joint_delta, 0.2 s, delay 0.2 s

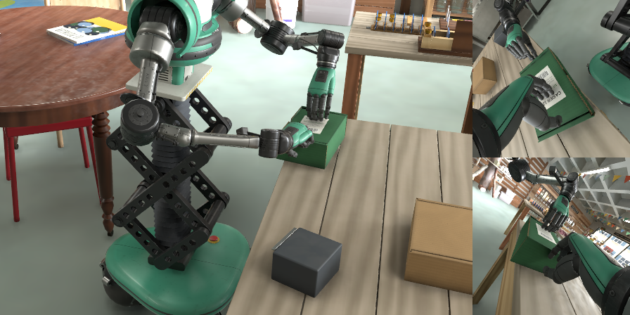R joints 6 54 -18 103 -58 51 98, 419 -163 863, 16 54 -83, 25 79 56, 10, tips 15 29 124, 15 64 125, 6 43 74, -10 40 66, -22 39 59. L joints 50 27 -49 100 68 -90 -42, 436 38 898, 5 21 -98, 11 97 21, 50, tips 15 -14 124, 21 -78 125, 4 -79 125, -12 -81 122, -28 -83 109. Torso joints 278. Base. Camera 669 -1776 1710, -23 85 -48, 96 27 3

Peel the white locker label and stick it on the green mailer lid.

R502499499498500501500502t500500501i499503500m500500500r500500499l501500500 L513445469473469508530505t500500500i500492501m500498501r500500500
